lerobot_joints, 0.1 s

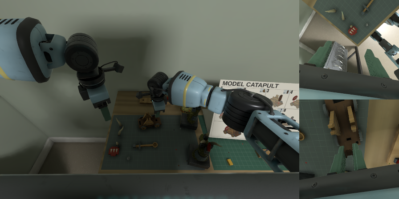R joints 77 8 -88 62 -107 81 -46, 513 -41 81, -1 -1 -100, 98 18 -1, 16. L joints 116 38 -107 115 101 -80 11, 382 156 282, 0 1 -100, -88 -47 0, 72. Torso joints 519. Base. Camera 89 0 643, 68 0 -73, -1 -100 0
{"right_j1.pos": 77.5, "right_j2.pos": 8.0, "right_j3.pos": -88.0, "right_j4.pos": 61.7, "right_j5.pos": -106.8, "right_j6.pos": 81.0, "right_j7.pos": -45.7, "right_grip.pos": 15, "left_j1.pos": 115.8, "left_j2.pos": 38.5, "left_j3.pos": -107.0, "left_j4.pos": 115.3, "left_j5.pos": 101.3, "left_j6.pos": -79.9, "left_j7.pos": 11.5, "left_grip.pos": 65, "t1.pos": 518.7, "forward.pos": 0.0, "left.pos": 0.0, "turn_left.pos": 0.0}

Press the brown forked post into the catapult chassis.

{"right_j1.pos": 77.5, "right_j2.pos": 8.1, "right_j3.pos": -87.9, "right_j4.pos": 61.8, "right_j5.pos": -106.8, "right_j6.pos": 81.0, "right_j7.pos": -45.6, "right_grip.pos": 0, "left_j1.pos": 115.7, "left_j2.pos": 38.5, "left_j3.pos": -107.0, "left_j4.pos": 115.3, "left_j5.pos": 101.3, "left_j6.pos": -79.9, "left_j7.pos": 11.4, "left_grip.pos": 65, "t1.pos": 518.7, "forward.pos": 0.0, "left.pos": 0.0, "turn_left.pos": 0.0}
